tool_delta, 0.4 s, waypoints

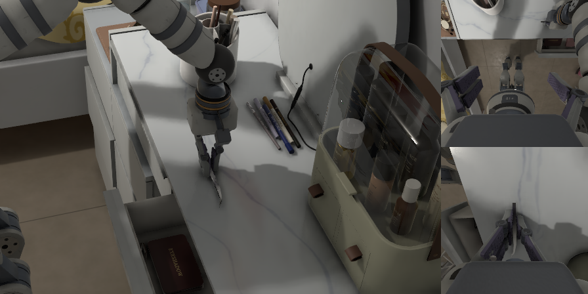R 27 959 1028, 0 100 0, 96 0 26, 7. L -152 601 1156, 0 100 0, 32 0 -95, 120. Camera 978, 3 67 75, 100 -5 0

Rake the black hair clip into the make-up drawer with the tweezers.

R501499500500500501528 L500500501
